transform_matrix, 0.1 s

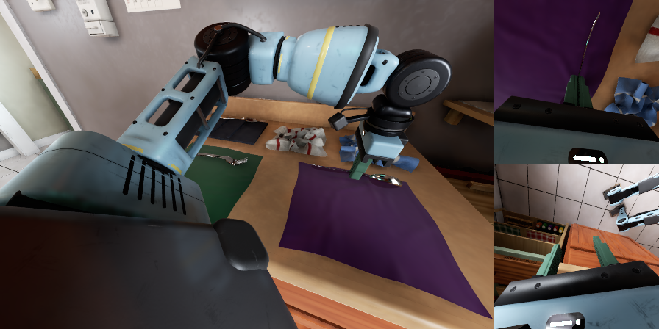R 418 -184 1005, 0 -1 -100, -96 29 0, 60. L 561 261 939, 8 11 -99, 69 71 13, 2. Base. Head 66 35. Camera 193 81 1179, 34 75 -57, 91 -41 0
right matrix: -0.287 -0.958 -0.002 0.418 -0.958 0.287 -0.005 -0.184 0.006 0.000 -1.000 1.005; gripper: 0.060
left matrix: -0.716 0.693 0.084 0.561 0.698 0.708 0.107 0.261 0.014 0.135 -0.991 0.939; gripper: 0.002
base: 0.000 0.000 0.000
head: 1.149 0.602

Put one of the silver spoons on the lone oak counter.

left matrix: -0.716 0.691 0.099 0.561 0.698 0.706 0.119 0.261 0.012 0.154 -0.988 0.939; gripper: 0.004
